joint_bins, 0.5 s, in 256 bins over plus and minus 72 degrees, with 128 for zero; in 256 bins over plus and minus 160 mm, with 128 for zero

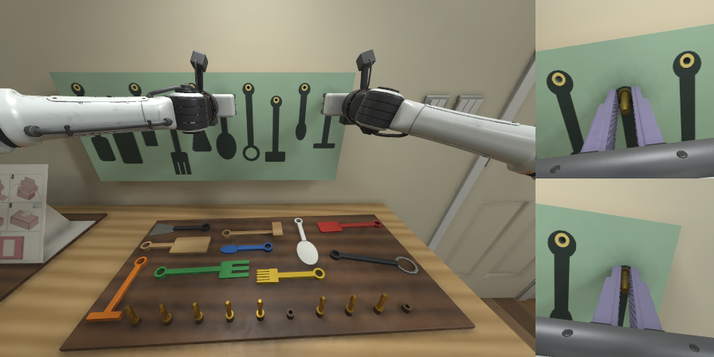R joints 108 38 -91 86 -158 51 -103, 760 -208 455, 100 -2 0, -2 -100 0, 11. L joints 120 26 -110 83 25 -53 93, 759 137 454, 100 1 1, 1 -100 0, 20. Torso joints 312. Base. Head -1 27. Camera 163 -1 491, 89 -1 -46, -1 -100 0

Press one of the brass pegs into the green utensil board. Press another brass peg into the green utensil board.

128 130 128 131 127 129 129 68 129 129 128 131 128 126 128 68 128 128 128 128 128 128
